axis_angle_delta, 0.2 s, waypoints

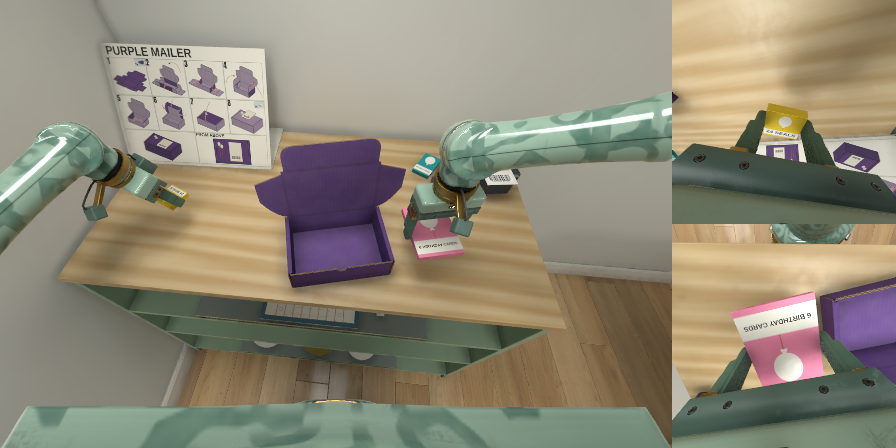R 452 -194 912, 1 0 -100, -14 99 0, 90. L 548 376 902, 32 -19 -93, 51 86 0, 48. Base. Head 0 55. Camera 126 0 1401, 57 0 -82, 0 -100 0

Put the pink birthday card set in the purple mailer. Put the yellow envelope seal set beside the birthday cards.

right position: -0.4 5.2 0.4; rotation: 0.98 -0.09 0.15 0.3; gripper: 8.5
left position: 0.0 0.0 0.0; gripper: 4.3
base: 0.0 0.0 0.0
